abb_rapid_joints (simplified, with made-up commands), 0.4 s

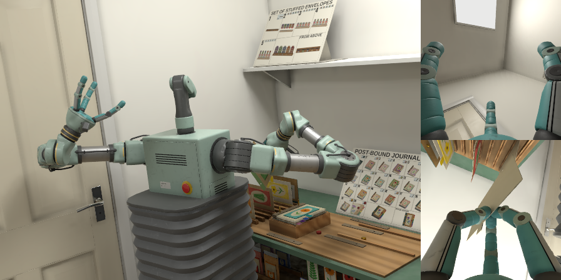R joints 68 44 -48 128 -115 87 76, 422 -55 301, 18 71 -68, -94 33 10, 0, tips 0 -8 146, 5 4 146, -5 3 145. L joints 83 142 82 106 -82 86 -95, -263 79 680, 53 -39 75, 43 -64 -64, 142, tips 0 82 147, 71 -41 147, -71 -41 147. Torso joints 402. Base. Camera -1237 -1199 756, 74 64 -17, 64 -76 -11
T_ROB_R: MoveAbsJ [68.3,43.5,-48.1,128.2,-114.8,87.4,75.8], v10, fine, tool0;
T_ROB_R: g_MoveTo 0.0;
T_ROB_R: Set_thumb [0.0,-7.7,145.7];
T_ROB_R: Set_index [5.1,3.6,145.8];
T_ROB_R: Set_middle [-4.8,3.3,145.1];
T_ROB_L: MoveAbsJ [82.5,142.4,82.4,105.5,-82.0,85.8,-94.8], v10, fine, tool0;
T_ROB_L: g_MoveTo 142.1;
T_ROB_L: Set_thumb [0.0,82.0,146.6];
T_ROB_L: Set_index [71.1,-41.1,146.5];
T_ROB_L: Set_middle [-71.1,-41.1,146.5];
Set_torso [401.8];
Set_base [0.0,0.0,0.0];

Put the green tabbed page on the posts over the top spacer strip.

T_ROB_R: MoveAbsJ [35.8,57.5,-28.1,126.4,-96.1,68.6,87.0], v400, fine, tool0;
T_ROB_R: g_MoveTo 25.2;
T_ROB_R: Set_thumb [0.0,13.6,131.5];
T_ROB_R: Set_index [-20.7,-12.2,123.1];
T_ROB_R: Set_middle [21.3,-12.5,122.6];
